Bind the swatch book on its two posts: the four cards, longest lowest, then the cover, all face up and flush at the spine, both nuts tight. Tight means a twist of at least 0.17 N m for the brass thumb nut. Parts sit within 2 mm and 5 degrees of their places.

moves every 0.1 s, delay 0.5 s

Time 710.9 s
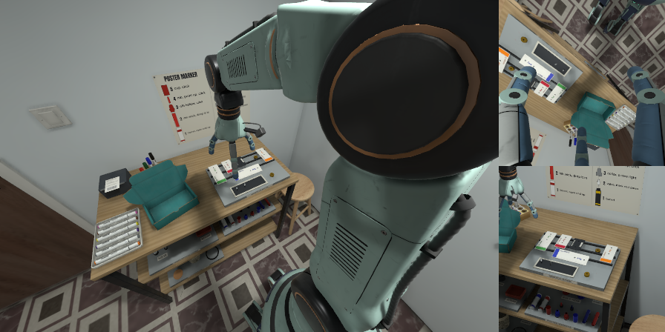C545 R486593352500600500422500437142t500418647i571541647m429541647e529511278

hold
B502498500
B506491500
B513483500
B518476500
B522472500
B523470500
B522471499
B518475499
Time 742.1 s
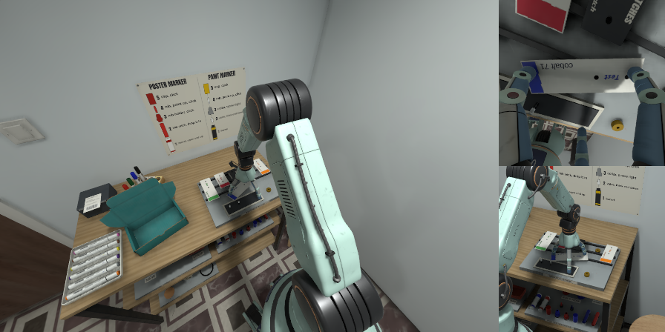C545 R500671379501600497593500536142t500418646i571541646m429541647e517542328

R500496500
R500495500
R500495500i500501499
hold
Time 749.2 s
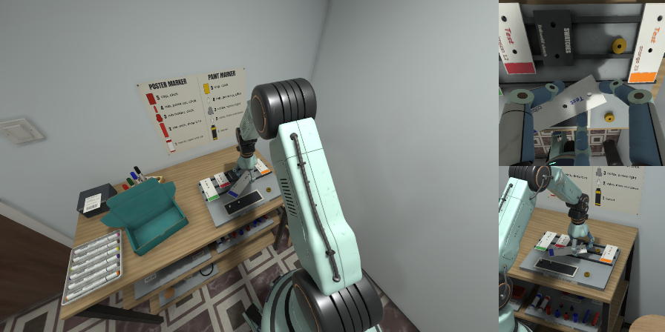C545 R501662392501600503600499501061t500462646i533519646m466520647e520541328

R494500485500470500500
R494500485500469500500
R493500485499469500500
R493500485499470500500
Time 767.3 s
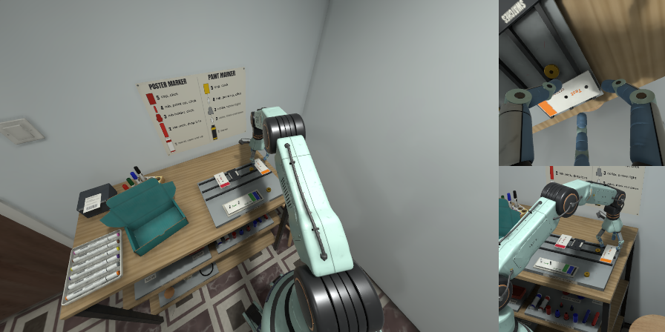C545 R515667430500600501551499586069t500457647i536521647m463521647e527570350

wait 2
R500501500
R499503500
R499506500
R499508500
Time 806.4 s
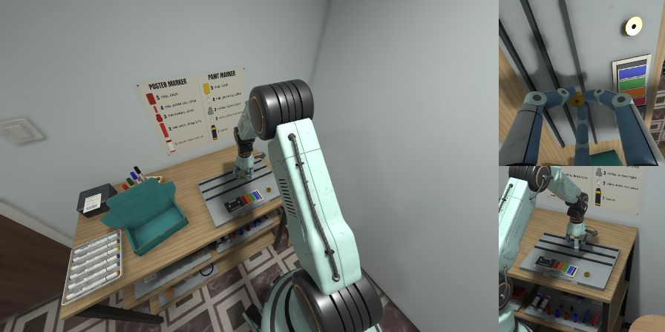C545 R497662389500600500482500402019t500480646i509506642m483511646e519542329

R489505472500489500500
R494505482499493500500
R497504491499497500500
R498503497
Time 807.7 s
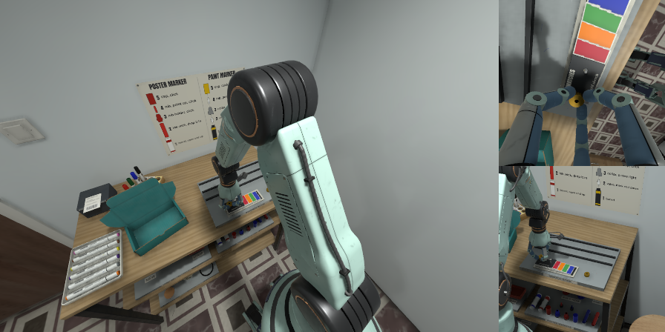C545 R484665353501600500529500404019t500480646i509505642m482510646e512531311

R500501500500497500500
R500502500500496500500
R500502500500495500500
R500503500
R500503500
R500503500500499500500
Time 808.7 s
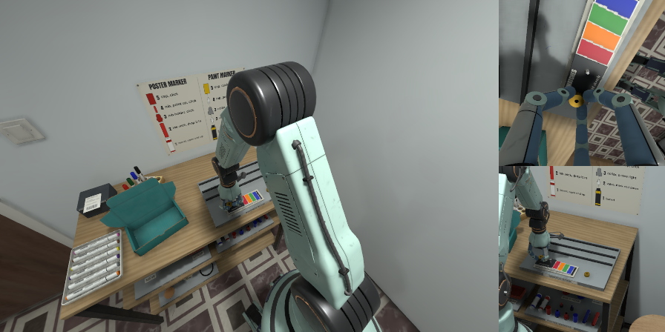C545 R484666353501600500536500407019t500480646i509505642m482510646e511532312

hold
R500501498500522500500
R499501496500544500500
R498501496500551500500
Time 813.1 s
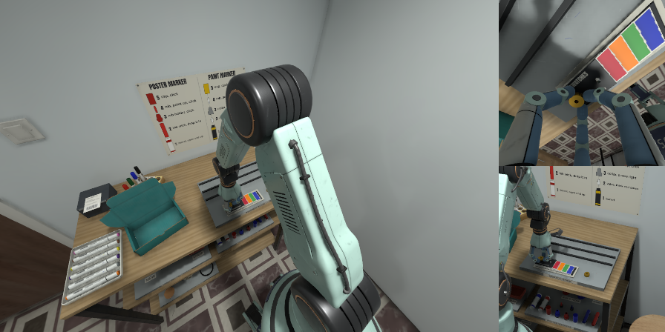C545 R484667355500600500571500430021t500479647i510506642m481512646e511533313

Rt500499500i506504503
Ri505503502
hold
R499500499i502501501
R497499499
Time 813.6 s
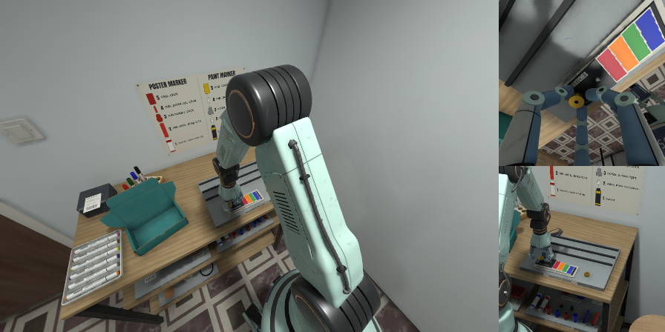C545 R484668355501600500571499430026t500477646i514508643m480512646e511533313

R496499499500499500500
R495499498500498500500
R495500498500494500500
R496500499500487500500
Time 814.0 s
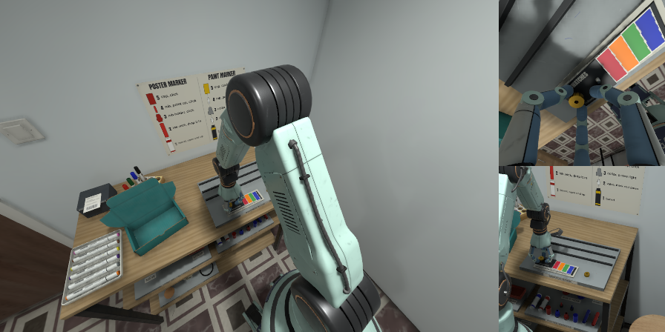C545 R484668355501600500571499430031t500476646i519511646m479512646e511533313

R498500499500469500500
R500500499500451500500
R500500500500444500500
R500500500500442500500
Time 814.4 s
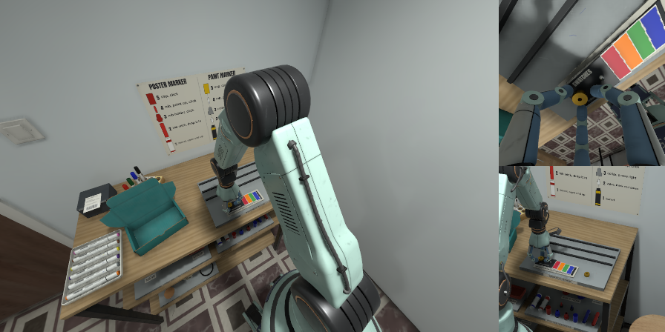C545 R482667354501600500573499432032t500476646i520512646m479512646e510533313

R500500500500441500500
R500500500500441500500
R500500500500441499500
R500500500500442499500
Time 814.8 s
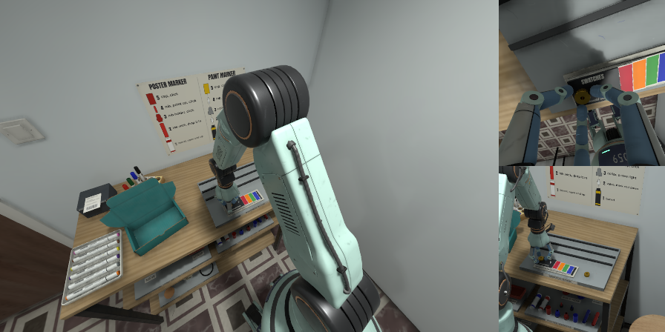C545 R481667353501600500598499479032t500476646i520512646m479512646e510533312

R500500500499442500500
R500500500499441500500
R500500501500441500500
R500500500500441500500
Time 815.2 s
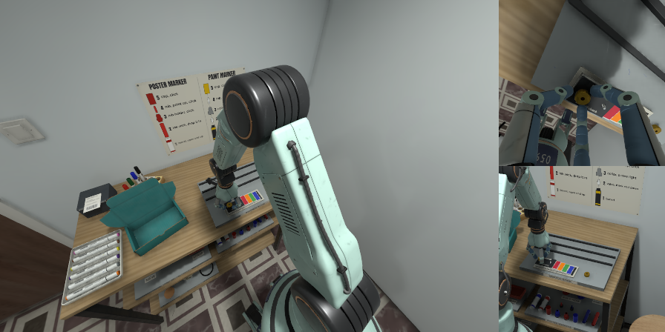C545 R481667354500600500578500563032t500476646i520512646m479512646e510533312

R500500500500442500500
R500500500500441500500
R500500500500442499500
R500500500500442499500
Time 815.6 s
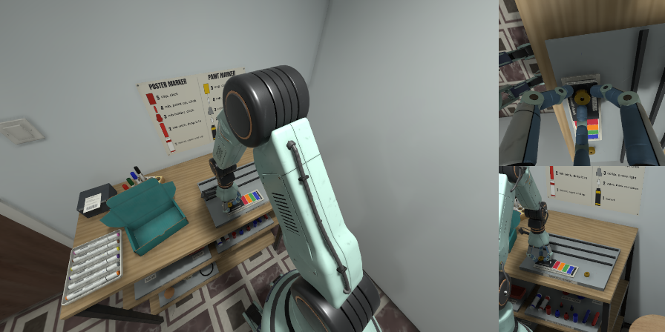C545 R481667354501600500502500600032t500476646i520512646m479512646e510533313

R500500500500441500500
R500500500500442500500
R500500500500441500500
R500500500500441499500
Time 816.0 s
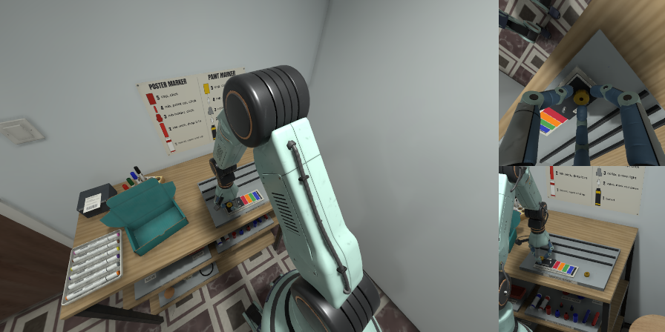C545 R481667354500600500424500565032t500476646i520512646m479512646e510533313

R500500500500442499500
R500500500500442500500
R500500500500441500500
R500500500500441500500
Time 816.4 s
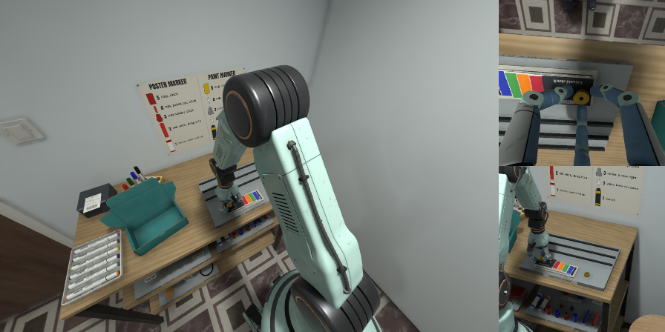C545 R481667354500600500402500483032t500476646i520512646m479512646e510533312

R500500500500440500500
R500500500500445499500
R500500500500464499500
R500500500500486500500
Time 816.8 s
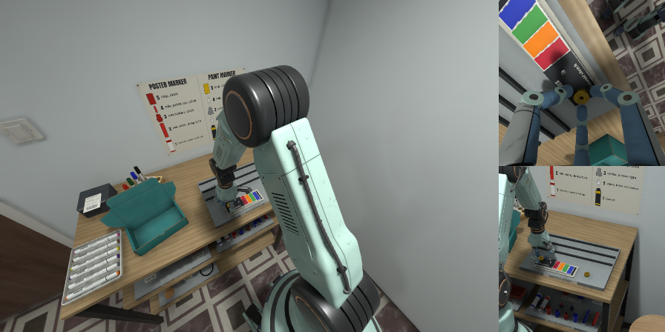C545 R481667354500600500450500413032t500476646i520512646m479512646e510533312

hold
hold
R500500500500501500500t500505500i497498500m503498500
R500500500500502500500
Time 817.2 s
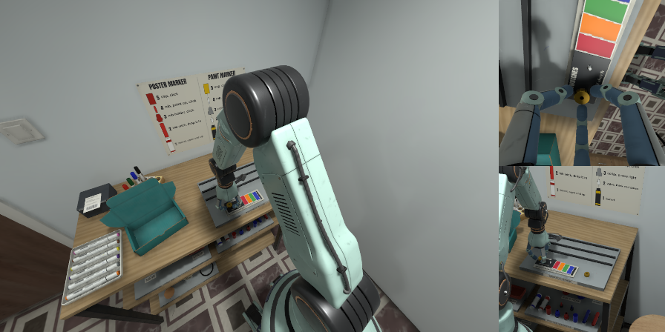C545 R481667354501600500530500404032t500476646i520512646m479512646e510533312

R500500500500502500500i496498500m503498500
R500500500500504500500i498499499
R500500500500511500500t500505498i494497498m506497498
R500500500500521500500i493496497m507496497
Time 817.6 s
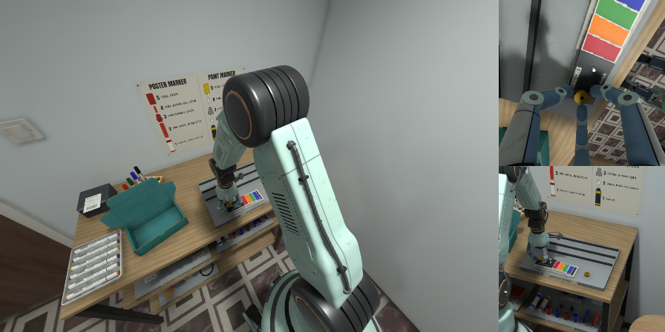C545 R481667354501600500535500406032t500476646i520512646m480512646e510533312

R500500500500537500500t500503499i497498499m503498499
R500500500500550500500i496498498m502498498
R500500500500556500500t500504498i494498498m503497498
R500500499500558501500t500505498i493498497m505496498
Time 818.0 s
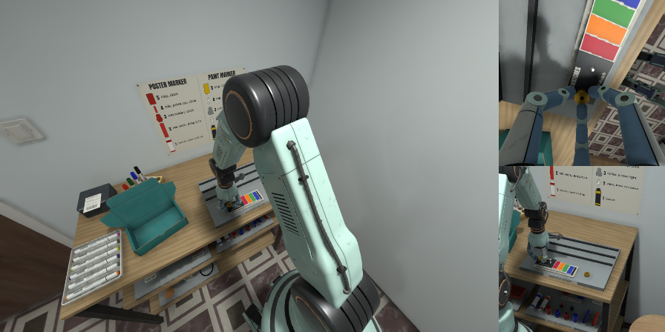C545 R481667354501600500530500404024t500480647i517510646m483510646e510533312

R500500499500558501500t500506497i492497496m506496497
R500499500500558500500t500507497i492497496m507495497
R499499500500557500500i492497496m507495496
R499500500500557500500
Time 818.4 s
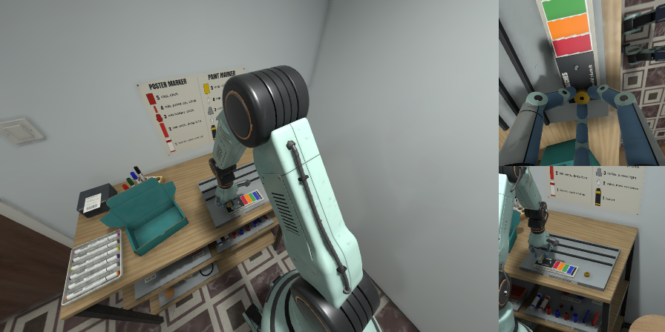C545 R481667354501600500471500404021t500481646i517509646m484509645e510533313

R500500500500558500500
R500499500500557500500
R500499500500558500500
R500500500500557500500
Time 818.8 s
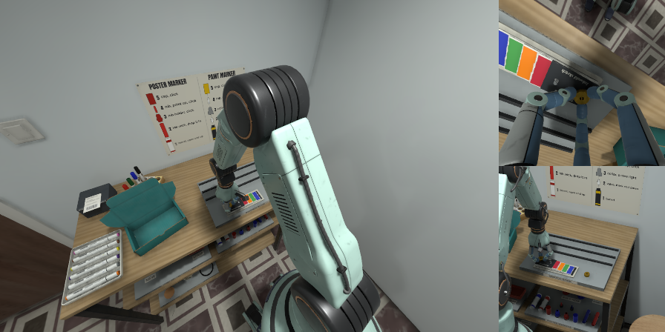C545 R481667354500600500408500461020t500482646i516509645m485509645e510533312

R500500500500558501500
R499499500501557501500
R500499500501558500500
R500500499500558500500
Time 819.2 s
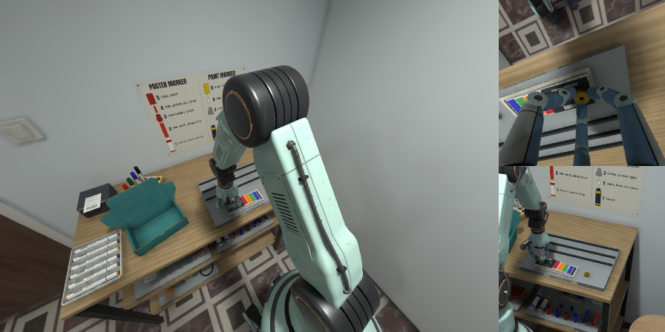C545 R481667354501600500410501544020t500482646i516509645m485509645e510533313

R500500499500557501500
R500499500500558501500
R500499500500557500500
R499500500500558500500
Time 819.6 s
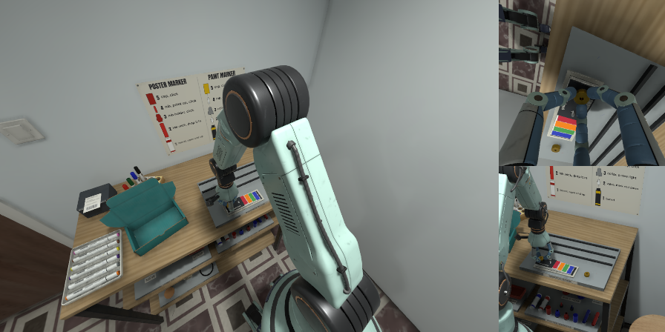C545 R481667354501600500476500597020t500482646i515509645m484509645e510533312

R499500500500558500500
R500499500500558500500
R500499500501558500500
R500500500501557500500
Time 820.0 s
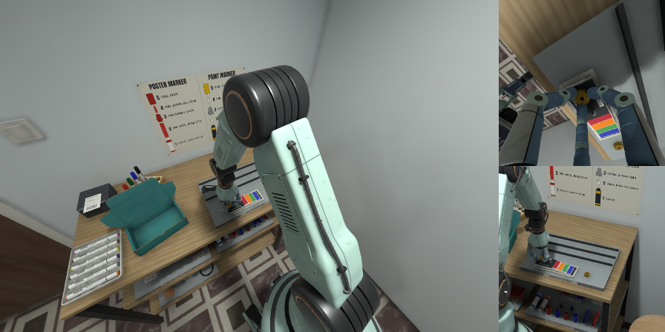C545 R481667354500600500558500582020t500482646i515509645m484509645e510533312

R500500499500558501500
R500500500500555501500
R500499500500533500500
R500499500500511500500
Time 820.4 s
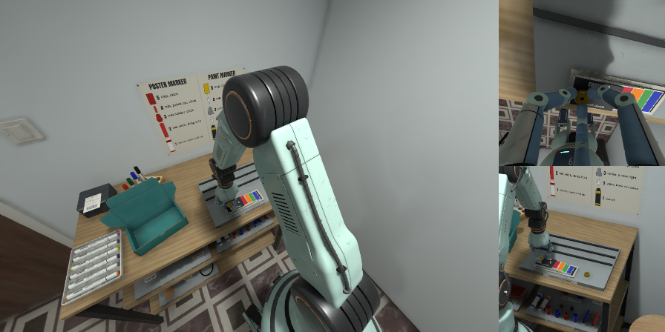C545 R481667354501600500600499509020t500483646i516509645m484509645e510533313

R500499500500502500500t500504498i493497497m506495497
Rt500503499i495498498m504496498
hold
Rt500503499i496498499m503497499
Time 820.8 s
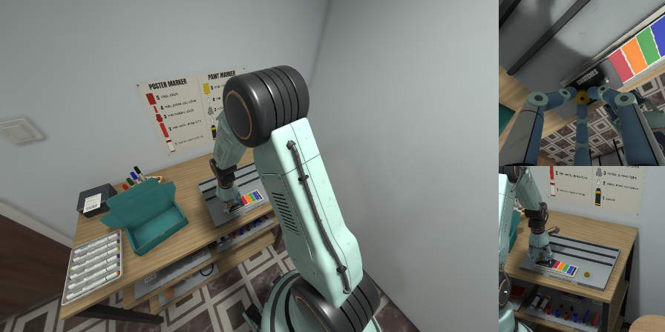C545 R481668354500600500576500435020t500483646i516509645m485509645e510533313

R500500500500498500500t500501499i499499499m501499499
R500500500500497500500t500499500i501500500m499501500
R500500499500497500500t500498500i501501500
R500500499500493500500t500499500
R500500500500473500500
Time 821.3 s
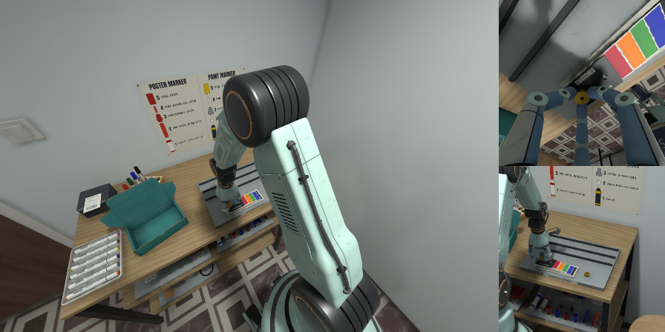C545 R481667354500600500573500431021t500482646i516509646m484509645e510533313

R500500500500452499500
R500500500500443499500
R500500500500441500500
R500500500500441500500
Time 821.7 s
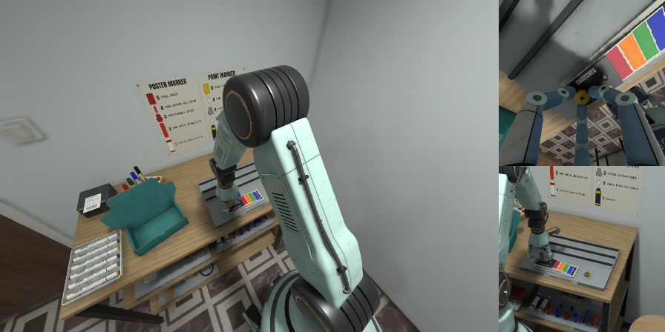C545 R481667353500600500576500435024t500480646i518510646m483510646e510533313

R500500500500442500500
R500500500499440500500
R500500500499441500500
R500500500500440500500
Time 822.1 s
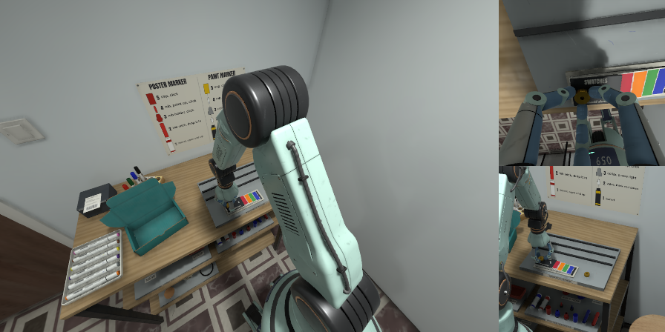C545 R481667354501600500600499499024t500480646i518511646m483510646e510533313

R500500500500441500500
R500500500500440499500
R500500500500440499500
R499500500500441500500
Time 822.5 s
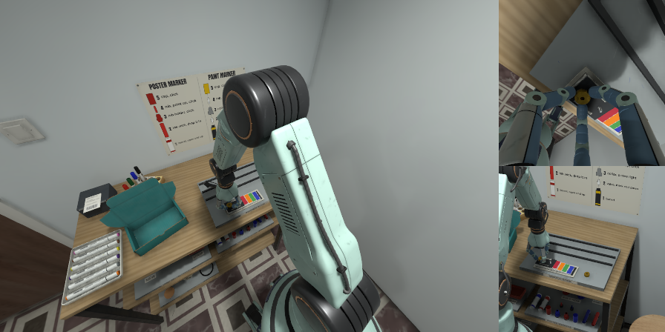C545 R481667354500600500564500577025t500480646i518511646m483510646e510533313

R499500500500441500500
R500500500500440500500
R500500500500440500500
R500500500500441499500
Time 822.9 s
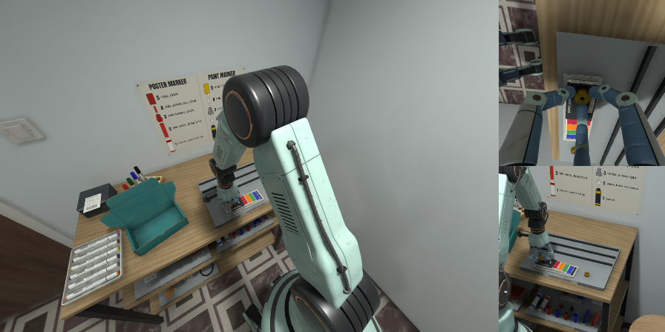C545 R481667354501600500480500598025t500480646i518511646m483510646e510533313

R500500500500440499500
R500500500500440499500
R500500500500441500500
R500500500499441500500
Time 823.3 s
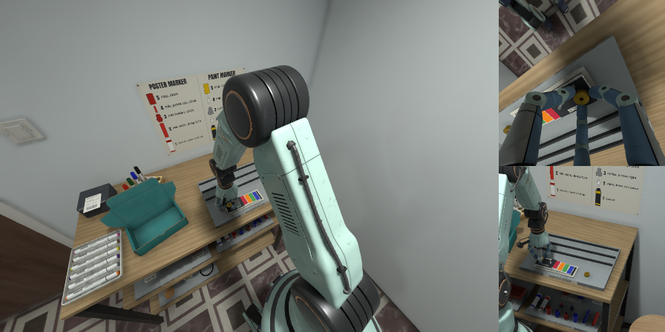C545 R481667353500600500411500546025t500480646i518511646m482510646e510533312

R500500500500441499500
R500500500500440499500
R500500499500441500500
R500500500500440500500
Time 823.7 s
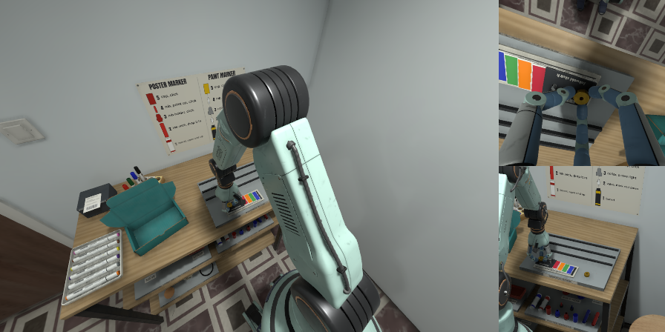C545 R481667354501600500408501460025t500480646i518511646m483510646e510533312

R500499500500444500500
R500500500500464500500
R500500500500486500500
hold
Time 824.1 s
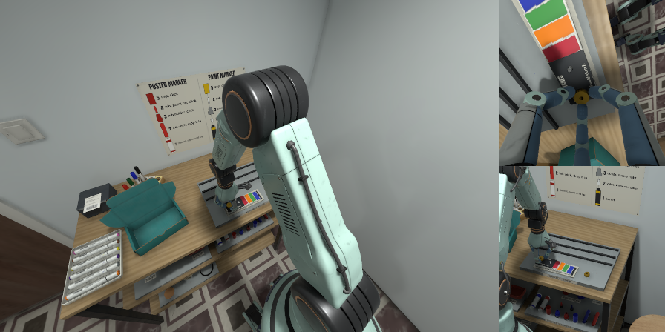C545 R481667353501600500473500404025t500480646i518511646m483510646e510533312

hold
hold
R500500500500501500500t500501500i499499500m500499500
R500500500500502500500t500504498i495497498m505497498
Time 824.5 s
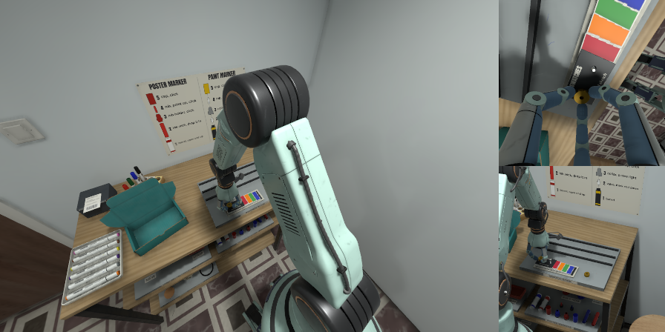C545 R481667353500600500537500407025t500480646i518511646m483510646e510533312

R500500500500503500500t500508497i491494496m509495496
R500500500500504500500t500506498i492495497m507496497
R500500500500511500500t500504499i495497498m504498499
R500500500500521500500
R500500500500537500500m503497498
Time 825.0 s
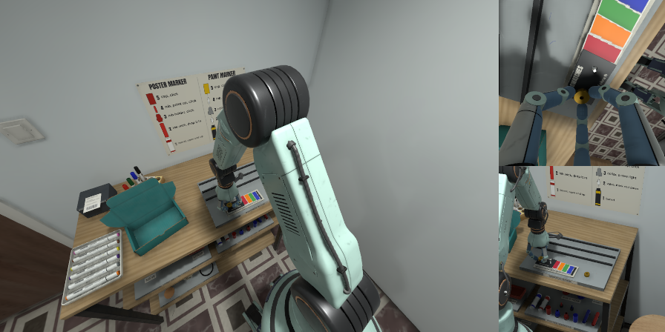C545 R481667353500600500538500407025t500480646i517510646m483510646e510533312

R500500500500550500500t500504498m504496498
R500500500500557500500t500505498i494497497
R500500500500559500500i493497496m505496497
R500500499500558500500t500506497i492496496m507495496
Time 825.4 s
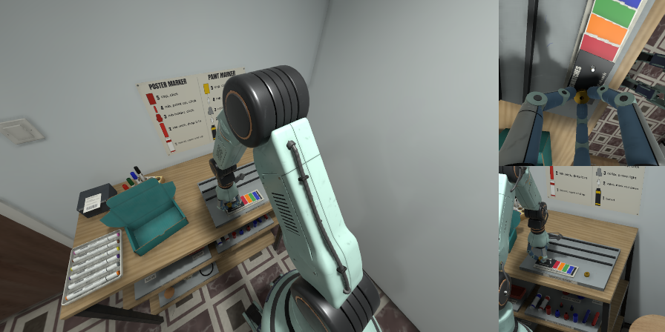C545 R481667354500600500529500404021t500481646i516509646m485509645e510533312

R500500499500558501500t500507497i492496496
R500500500500558501500
R500500500500558500500
R500500500500558500500
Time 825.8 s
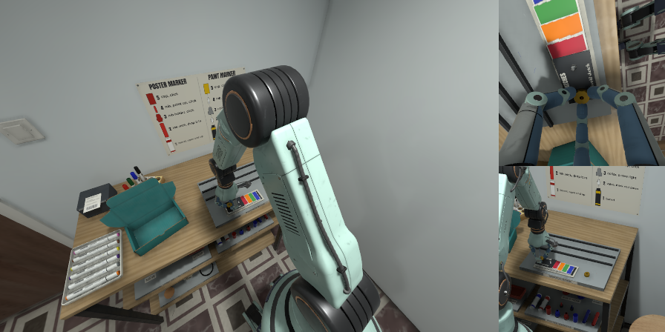C545 R481667354501600500462500407021t500481646i516509646m485509645e510533313

R500500500500559500500
R500500499500558500500
R500500499500558500500
R500500500500558501500
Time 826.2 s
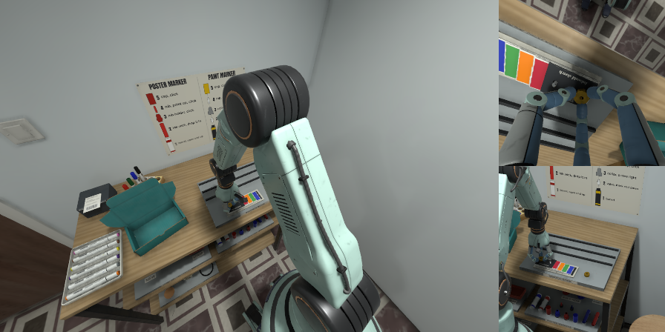C545 R481667353500600500405500469020t500481646i516509645m485509645e510533312

R499500500500558501500
R499499499500557500500
R499500500500558500500
R499500500501558500500
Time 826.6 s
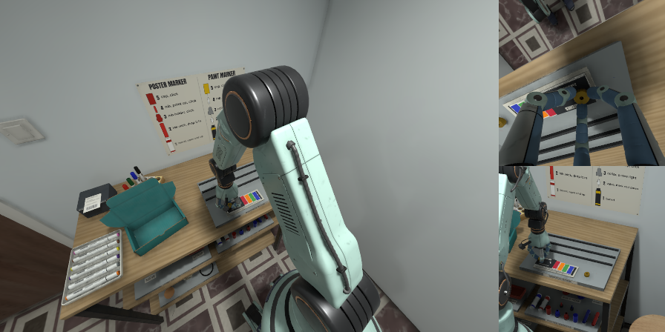C545 R481668354501600500415501553020t500482646i515509645m485509645e510533313

R499500500501559500500
R499500500500559501500
R499500500500558501500
R500500500500557500500
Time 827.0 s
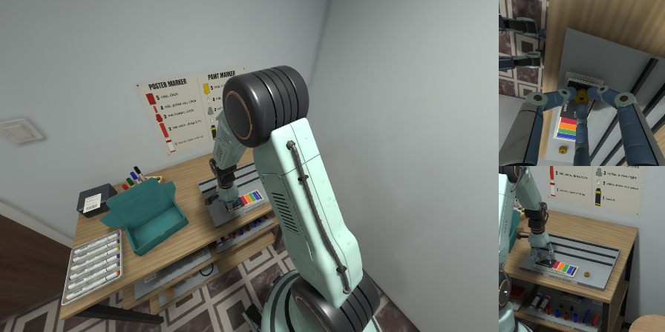C545 R481667353501600500485501599020t500482646i515509645m485509645e510533313

R499500500500558500500
R499500500501558500500
R500500500501558500500
R500500500500558500500
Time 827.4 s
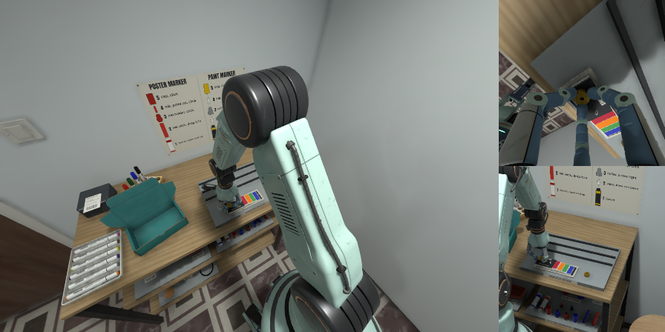C545 R481668354501600500567500575020t500482645i515510645m485509645e509533313

R500500500500554500500
R500500500500534500500
hold
R500499500500502500500
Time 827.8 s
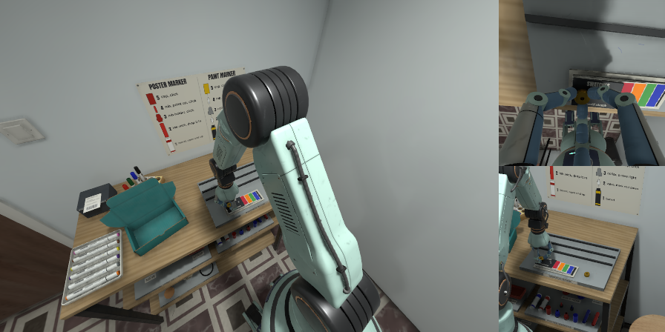C545 R481668353501600500600499498020t500482645i516510645m485510645e509533313

hold
Ri491497496m506493496
Rt500504498i493497497m505495497
R500500500500498500500t500501499i498499499m502499499
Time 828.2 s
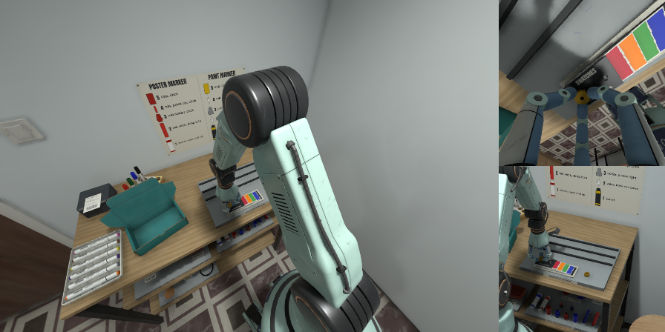C545 R481668353501600500574499432020t500482645i516509645m485509645e510533313

R500500500500497500500t500499500i501500500m499501500
R500500500500497500500t500499500i501500500
R500500500500493500500i501500500
R500500500500473500500
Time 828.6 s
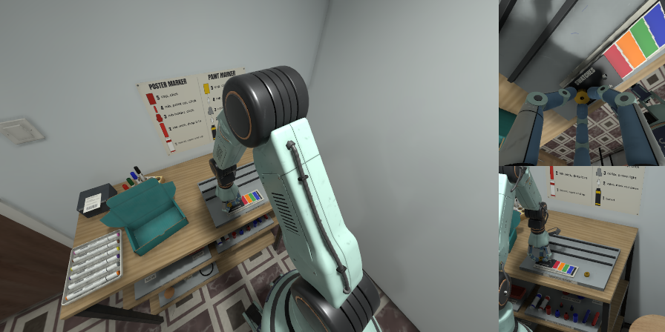C545 R481668353501600500572499431020t500482645i516509645m485509645e510533313

R500500499500452500500
R500500499500442500500
R499500500500441500500m501500500
R499500500500441500500
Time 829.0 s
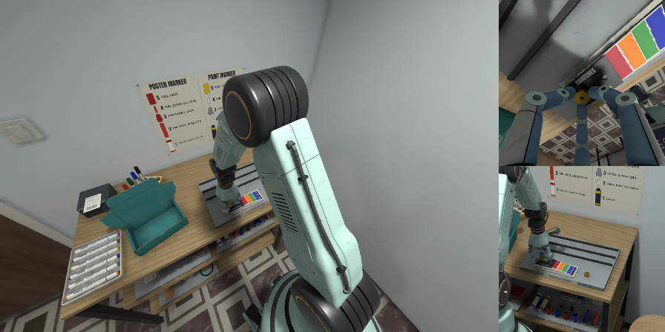C545 R481668354501600500575499433023t500480646i517510646m484510645e510533313

R500500500500440500500i499499499
R500500500500440500500
R500500500500441500500
R500500500500441499500
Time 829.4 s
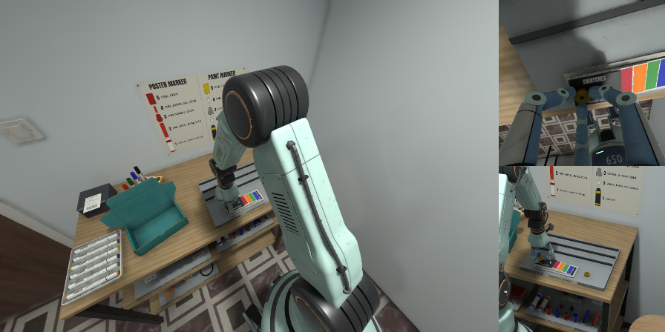C545 R481668353501600500599499488024t500480646i518511646m483510645e510533313

R500500500500441499500i499498500m502500499
R500500500499441500500
R500500500499440500500i500499500
R499500501500441500500m503500499
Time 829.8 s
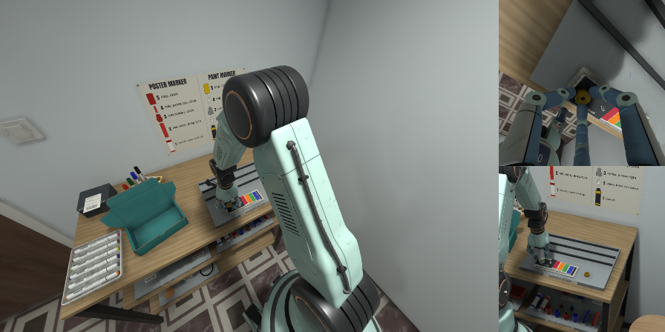C545 R481668353500600500572500569024t500480646i518511645m483510645e510533313

R499500500500440500500m503500499
R500500500500440500500i499500500
R500500500500440499500m503499499
R500500499500441499500
